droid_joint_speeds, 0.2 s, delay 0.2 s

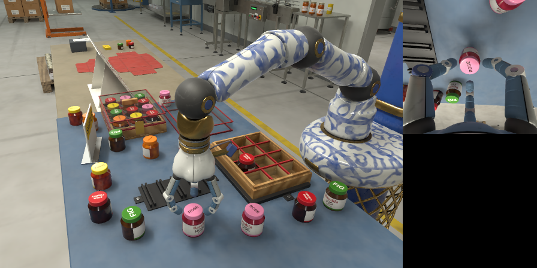R joints -7 58 11 46 -11 76 -47, 676 125 85, 1 -1 -100, 45 89 -1, 56, tips 0 -36 146, 31 18 146, -31 18 147. Torso joints 515. Base. Camera 882 579 545, -38 -78 -49, -90 43 2

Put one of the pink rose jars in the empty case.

[0.00, 0.01, 0.00, 0.05, 0.00, -0.06, 0.01, 0.72, 0.000, 0.000, 0.004, 0.000, -0.001, 0.004, 0.000, -0.001, 0.004, 0.000, 0.000, 0.000, 0.00]
